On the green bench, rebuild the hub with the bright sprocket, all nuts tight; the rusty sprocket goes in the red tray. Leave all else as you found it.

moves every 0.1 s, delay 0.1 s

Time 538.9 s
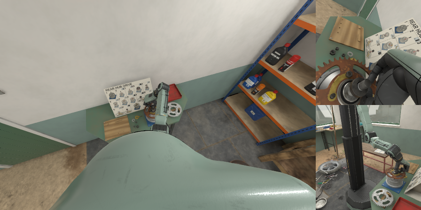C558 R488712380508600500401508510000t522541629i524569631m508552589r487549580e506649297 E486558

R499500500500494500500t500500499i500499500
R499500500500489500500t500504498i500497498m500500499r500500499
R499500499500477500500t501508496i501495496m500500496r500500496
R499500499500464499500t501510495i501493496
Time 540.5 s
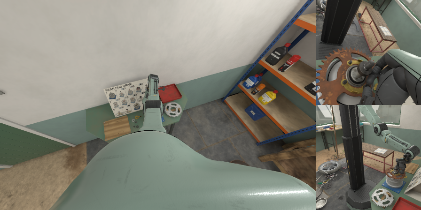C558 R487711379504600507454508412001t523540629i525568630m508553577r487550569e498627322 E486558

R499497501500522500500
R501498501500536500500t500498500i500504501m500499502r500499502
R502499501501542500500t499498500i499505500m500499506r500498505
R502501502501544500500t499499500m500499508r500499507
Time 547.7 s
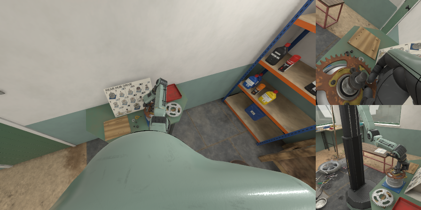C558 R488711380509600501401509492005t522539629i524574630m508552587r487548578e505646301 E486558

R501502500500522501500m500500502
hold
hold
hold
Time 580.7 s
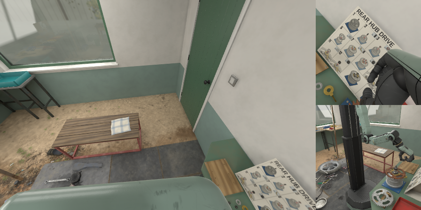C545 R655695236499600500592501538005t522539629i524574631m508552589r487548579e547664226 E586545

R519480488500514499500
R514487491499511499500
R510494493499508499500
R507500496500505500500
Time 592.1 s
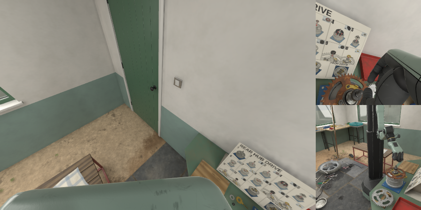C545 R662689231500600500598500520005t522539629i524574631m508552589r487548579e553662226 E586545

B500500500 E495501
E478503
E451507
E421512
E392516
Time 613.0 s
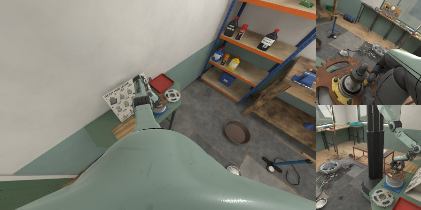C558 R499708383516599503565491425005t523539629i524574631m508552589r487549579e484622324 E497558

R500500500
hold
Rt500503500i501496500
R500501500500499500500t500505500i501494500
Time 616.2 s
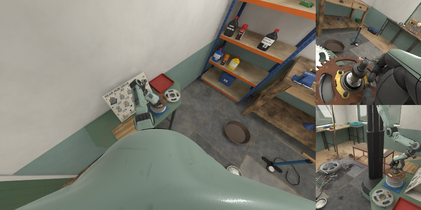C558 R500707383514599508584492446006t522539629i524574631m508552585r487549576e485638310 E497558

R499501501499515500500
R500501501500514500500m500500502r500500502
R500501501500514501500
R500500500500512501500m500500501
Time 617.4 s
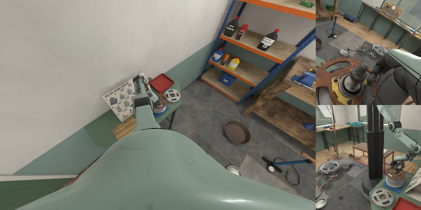C558 R499708383516599504566492426000t522542629i525570631m508552589r487549580e484624323 E497558

R500501500500493500500t500500499i500498499
R500501500500487500500t500502498i500496497m500500498r500500498
R501501500500481500500m500500497r500500497
R501501499500478500500m500500496r500500496
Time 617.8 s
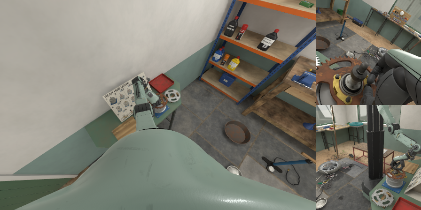C558 R499708383515599506579492439000t522542629i524570631m508552587r487549578e485634314 E497558

R501501499500477500500t501503498m500500496r500500497
R501501499500476500500t501505498i501495498m500500496r500500497
R501501499500472500500t500506498m500500497r500501497
R501501499500468499500t500507497i501494497m500500497r500501497
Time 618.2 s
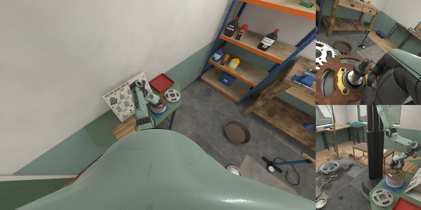C558 R500708383511599511596493472000t523542629i524570630m508552583r487549574e487646299 E497558

R502501499501465499500
R503501500501461500500t500508497i501493497m500501497r500501497
R502501499501466500500
R502501499501482499500t501509496i502492496m500501497r500501498
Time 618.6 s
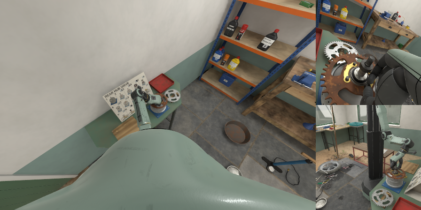C558 R500707383504599515597492525001t522542629i524569631m508553579r487550570e493657280 E497558

R501501500t501510495i502491495r500501498
hold
hold
R501500500t501506498i501495498m500500499
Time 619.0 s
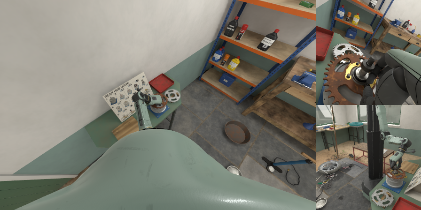C558 R500707383504599516595491529001t522542629i525569631m508554577r487551568e493658278 E497558

R500499500500503500500t500501500i500499500m500500501r500500501
R499498500499518500500t500499500i500501500m500500501
R498498500500533501500
R498498501500537500500t500498500i500502500
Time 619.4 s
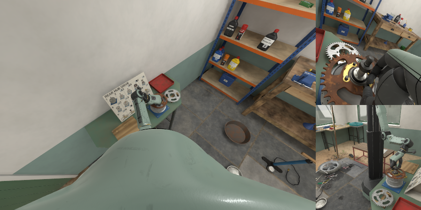C558 R500707383507599515600492504002t523541629i525570631m508554578r487551569e490654287 E497558

R498499502499534500500t500498500i500503500m500500501r500499501
R498500502499532500500i499503500m500499506r500498505
R499500500499528500500m500499508r500498507
R500499500499521500500m500499508r500499507
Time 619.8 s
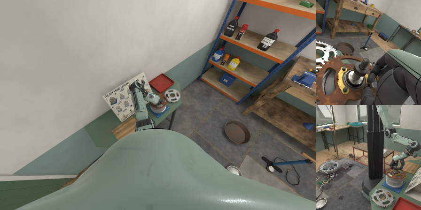C558 R500707383514599510590492457004t523539629i524573631m508553583r487549574e485642305 E497558

R500500500500516500500m500500505r500499505
R499501501500515501500r500499503
R499501501499515501500m499500502
R499500501499514500500r500500501
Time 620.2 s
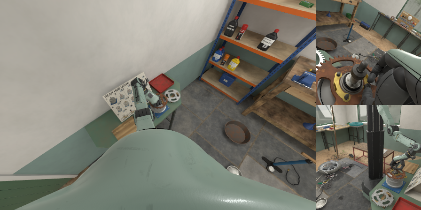C558 R499707383515599506577492436005t522539629i524573631m508552589r487548579e485632316 E497558

R500501501500514500500m500500501
R500500500500512501500
R500499500500506501500
hold
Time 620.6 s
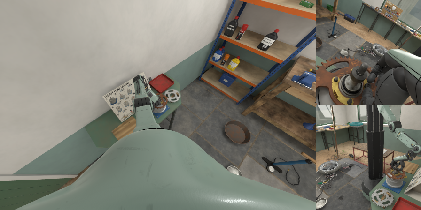C558 R499708383516599503565492425005t522539629i524573631m508552589r487548579e484623323 E497558

R500500500500500500500
hold
hold
R500500500500499500500t500503500i501496500
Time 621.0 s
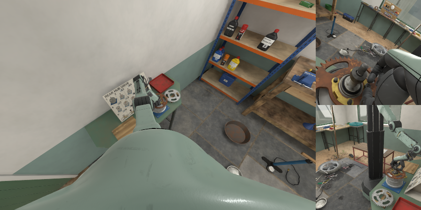C558 R499708383516599503565492425005t522539629i524573631m508552589r487548579e484623324 E497558

Rt500505500i501494500
R500500499500498500500
R500500500500497500500t500500499i500500499
R500501500500493500500t500502498i500496497m500500499
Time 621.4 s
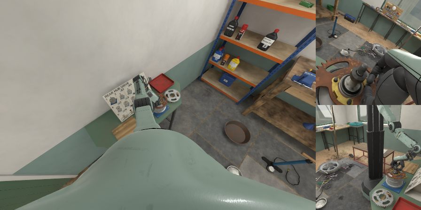C558 R499707383516599504567492426000t522542629i525570632m508552589r487548579e484625322 E497558

R500501500500487500500m500500497r500500497
R500501499500482500500t500503498i501495498m500500496
R501501499500478500500t500504498i501494498m500500496r500500496
R501501499500477500500m500500496r500500497
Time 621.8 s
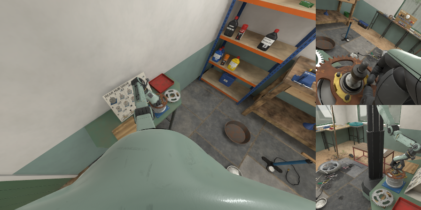C558 R500708383514599507584492446000t522542628i524570631m508553585r487548576e485637311 E497558

R501501499500475499500t501506497i501494497m500500496r500500497
R501501500501471499500i501494497m500500496r500501497
R501501499501469500500t500507497i501493497m500500497r500501497
R502501499500465500500i501492496m500501497r500501497
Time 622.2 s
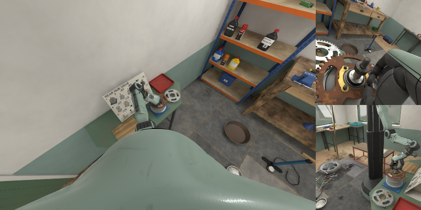C558 R500707383510599513599492485000t523541629i524569631m508553581r487549572e488650294 E497558

R503501500500461500500t501509496i502491496m500501497r500501497
R502501500501467499500
R501501499501483499500m500500498r500501498
hold
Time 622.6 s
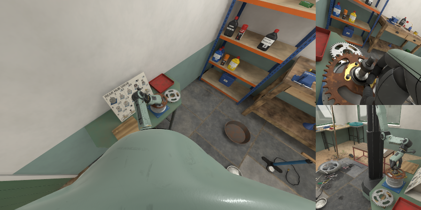C558 R500707383504599516596492528001t523541629i525569631m508554577r487550569e493657279 E497558

R500501500500499500500
hold
hold
R500500500t500506498i500495498
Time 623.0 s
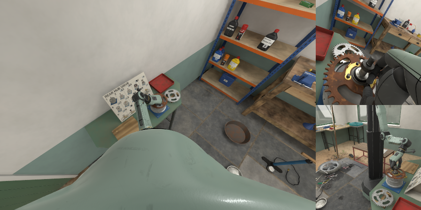C558 R500707383504599516595492529001t523541629i525569631m508553577r487551568e493658278 E497558

R500498500500503500500t500501500i500499500
R499498500500518500500t500499500i500501500
R498498500500533500500
R498498501500537500500t500498500i500502500
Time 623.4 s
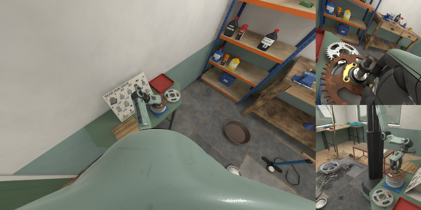C558 R500707383507599515600492503002t523541629i525570631m508553577r487551568e490654287 E497558

R498499502499534500500t500498500i500502500
R498500502499532500500t500498500i500504500m500500502r500499502
R499499501500528500500t500499500m500499506r500498506
R500499500499521500500i499502500m500500507r500499506
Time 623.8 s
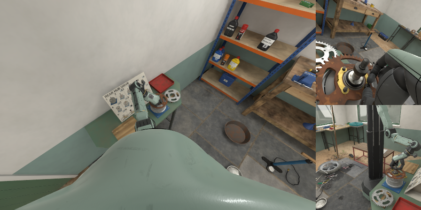C558 R500707383514599510590492457005t523539629i525573631m508553579r487550571e485642305 E497558

R500500500499516501500i499500499m500500507r500499507
R499501501500515501500m500500506r500499505
R499501500500515500500m500499505r500499504
R500501501499515500500t500501500m500500503
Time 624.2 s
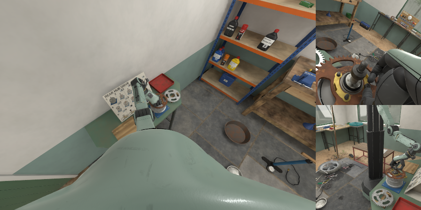C558 R499707383515599506576492436005t523539629i524573630m508552588r487548578e485633315 E497558

R500501501499515500500
R500500500500511501500r500500501
R499500500500505501500
R500500499
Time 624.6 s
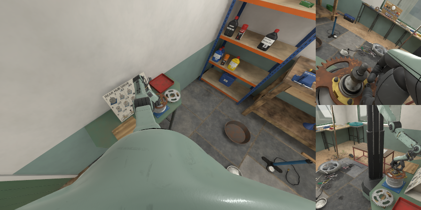C558 R499708383516599503565492424005t523539629i524573630m508553589r487548580e484623323 E497558

hold
hold
R500500501500499500500t499503499i500497500
Rt500505499i501495500
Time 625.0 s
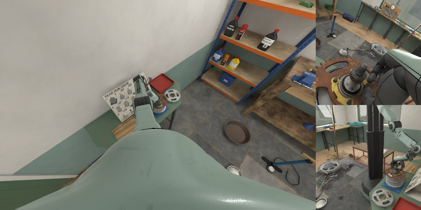C558 R499708383516599503565492425004t522540629i524573630m508553589r487548580e484623324 E497558

R500499500500498500500t500504500
R500499500500497500500t500499500i500501500
R500500499500493500500t500501499i500497498r500500499
R501501499500487500500t500502498i500496498m500500497r500501497
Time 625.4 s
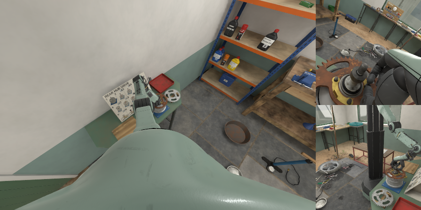C558 R499707383515599504570492429000t522542628i524571630m508553589r487548580e485627320 E497558

R501501499500482500500t501503498i501495498m500500496r500500496
R501501499500478500500t501504498i501495498m500500496r500500496
R501501499501477500500t500505498i501495498m500500496r500500497
R501501499501475499500t500506498i501494498m500500496r500500497
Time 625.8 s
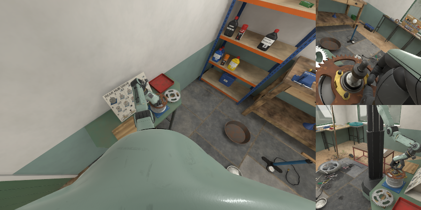C558 R500707383513599509588493453001t523542628i524570630m508553584r487548575e486640307 E497558

R501501499500472499500t500507497i501494497m500500496r500501497
R502501499500469500500t501508497i501493497m500500496r500501497
R502501499500465500500
R503501499501461499500t501509496i502491496m500501497r500501497
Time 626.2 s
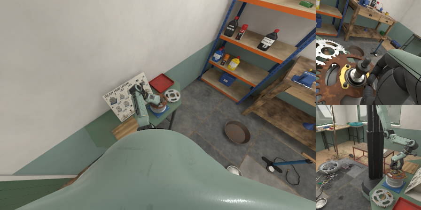C558 R500707383507599513600493499000t522542629i524570631m508553579r487550571e490652289 E497558

R503501500501467499500
R502501500501483499500
R501501500500495500500m500500498r500501498
R501501500500499500500
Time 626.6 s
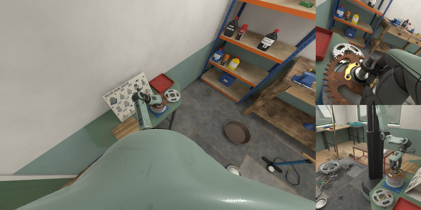C558 R500707383504599515595492529001t523542629i525569631m508554577r487551568e493657278 E497558

hold
Rt500505498i500495498
R500499500t500501500i500499500m500500501r500500501
R500498500500508500500t500499500i500501500
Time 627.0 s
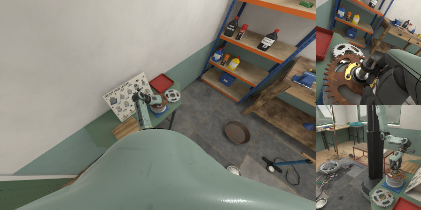C558 R500707383504599516595492529001t523541629i525569631m508554576r487551568e493658278 E497558

R499498500500525500500
R498498501500536500500t500498500i500502500
R497499502500536500500t500497500i499504500m500499504r500498503
R498500502499533500500t500499500m500500507r500499506
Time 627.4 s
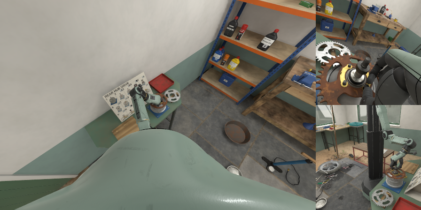C558 R500707383510599513598492485004t523539629i525571631m508553578r487551569e488650293 E497558

R499500501499531500500m500500507r500499506
R499499500499525501500m499500507r500499507
R499500500499519501500m499499506r500499505
R500501500500515500500r500499504
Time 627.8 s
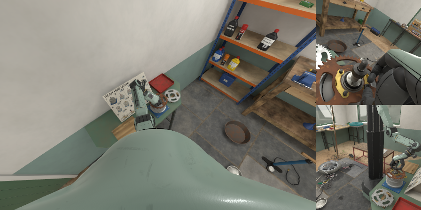C558 R499707383514599508585492448005t523539629i524574631m508553587r487549578e485639309 E497558

R499501501500515500500m500500502
R499501501500515501500
R500500501499515501500m500500501
R500501501499514500500
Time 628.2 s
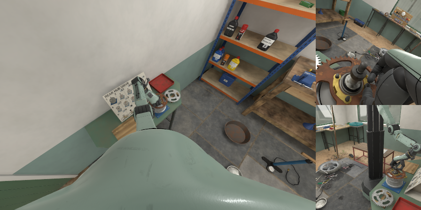C558 R499708383516599504571492430005t523539629i524574631m508552589r487548579e485628319 E497558

R499500501500509500500
hold
hold
hold
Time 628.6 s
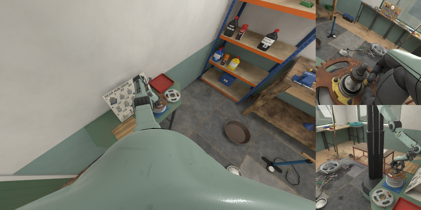C558 R499708383516599503565492425005t523539629i524574631m508552589r487548579e484623324 E497558

hold
Rt500503500i500496500
R500500500500499500500t500505500i501494500
R500500500500498500500
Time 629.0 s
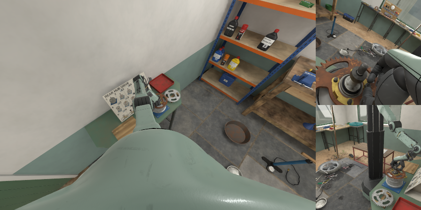C558 R499708383516599503566492425001t523542629i524571631m508552589r487548579e484623323 E497558

R500500499500497500500t500499499i500499499
R500500499500492500500t500502498i500496497m500500499r500500499
R501501500500487500500m500500497r500501497
R501501500500482500500t500503498i501496498m500500496r500500497
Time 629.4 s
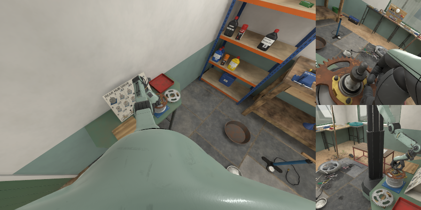C558 R499708383515599505574492433000t522542628i524570631m508552588r487549578e485630317 E497558

R501501499500478500500t501504498i501495498m500500496r500500496
R501501499500477500500m500500496r500500497
R501501499500476500500t501505498i501494498m500500496r500500497
R501501500501471499500t500506497m500500496r500501497
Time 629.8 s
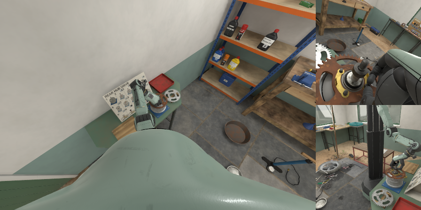C558 R500707383512599509592493462000t523541629i525569631m508552583r487549574e486643303 E497558

R502501499501467499500t500507497i501493497r500501497
R502501499500464500500t501508497m500501497
R502501500500460500500t501509496i501492496r500501498
R502501500501468499500m500501497r500501498
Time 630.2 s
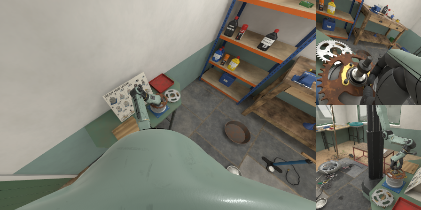C558 R500707383505599514599493516001t522542629i524569631m508553579r487550571e492655283 E497558

R501501499501485499500
Rt501510495m500500498r500501498
R500501500500499500500
hold
